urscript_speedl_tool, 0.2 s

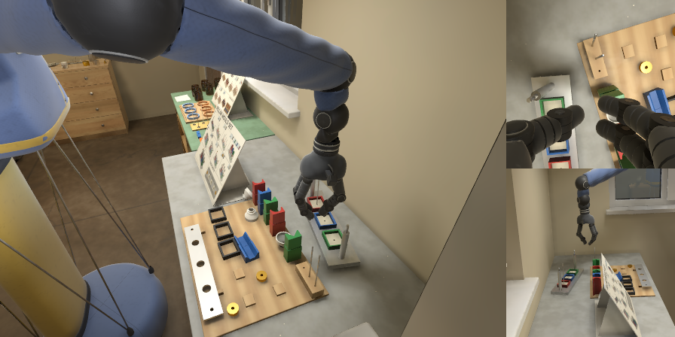R 152 511 575, -4 100 -4, -100 -4 1, 14, tips 0 -19 176, 15 18 178, -15 17 178. Base. Camera 1471, -2 54 84, 100 4 0

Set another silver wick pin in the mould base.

speedl(in_tool([0.185, 0.043, 0.054, -0.03, -0.01, 0.09]), a=5)
rq_move(232)
set_thumb([0.000, 0.000, 0.000])
set_index([0.000, 0.000, 0.000])
set_middle([0.000, 0.000, 0.000])
set_base([0.000, 0.000, 0.00])
